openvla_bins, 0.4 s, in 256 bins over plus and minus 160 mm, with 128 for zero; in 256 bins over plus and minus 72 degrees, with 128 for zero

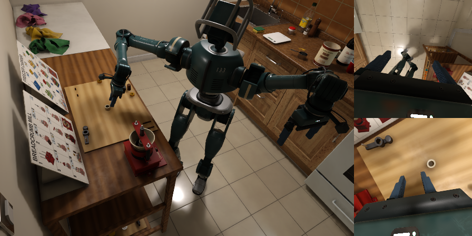R -351 -88 1264, -42 71 57, -28 -70 66, 41. L 395 67 780, -10 70 70, -94 16 -29, 110. Base. Camera 989, 10 -70 -71

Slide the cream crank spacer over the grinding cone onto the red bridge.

95 126 184 126 126 137 116 128 128 128 128 128 128 255 128 128 128
